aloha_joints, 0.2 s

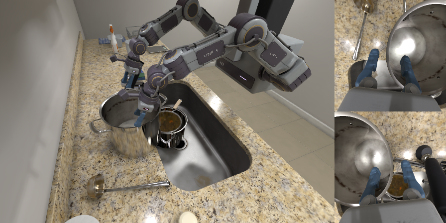R joints 131 -6 5 74 -2 -32 -2, 569 -146 500, 42 8 -90, 19 -98 0, 44. L joints 130 -10 6 71 -2 -33 2, 570 111 501, 42 -9 -91, -20 -98 0, 45. Torso joints 700. Base. Camera 622 541 901, -27 -70 -66, -94 35 1
[2.274, -0.174, 0.104, 1.241, -0.037, -0.581, 0.034, 0.63, 2.292, -0.102, 0.080, 1.295, -0.039, -0.552, -0.029, 0.61, 0.700, 0.000, 0.000, 0.000]

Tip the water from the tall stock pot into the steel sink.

[2.201, -0.181, 0.096, 1.177, -0.032, -0.574, 0.032, 0.63, 2.220, -0.106, 0.075, 1.232, -0.036, -0.543, -0.031, 0.61, 0.699, 0.000, 0.000, 0.000]
